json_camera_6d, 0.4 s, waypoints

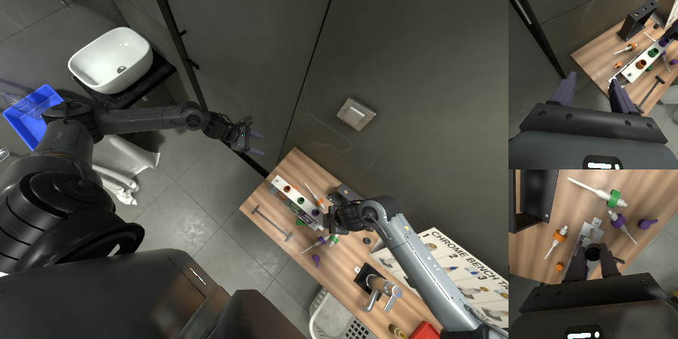R 288 205 752, -1 32 95, -10 94 -32, 27. L 21 -97 772, 74 23 63, -2 95 -32, 61. Base. Camera 1815, 0 -32 -95
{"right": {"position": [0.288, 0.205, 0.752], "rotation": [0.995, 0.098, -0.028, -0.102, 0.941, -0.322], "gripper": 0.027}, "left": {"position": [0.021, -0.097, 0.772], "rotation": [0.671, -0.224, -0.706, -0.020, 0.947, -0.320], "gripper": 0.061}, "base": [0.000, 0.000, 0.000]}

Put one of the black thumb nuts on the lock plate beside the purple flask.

{"right": {"position": [0.289, 0.206, 0.752], "rotation": [0.594, 0.762, -0.259, -0.805, 0.563, -0.187], "gripper": 0.022}, "left": {"position": [0.021, -0.097, 0.771], "rotation": [0.671, -0.225, -0.706, -0.020, 0.947, -0.320], "gripper": 0.061}, "base": [0.000, 0.000, 0.000]}
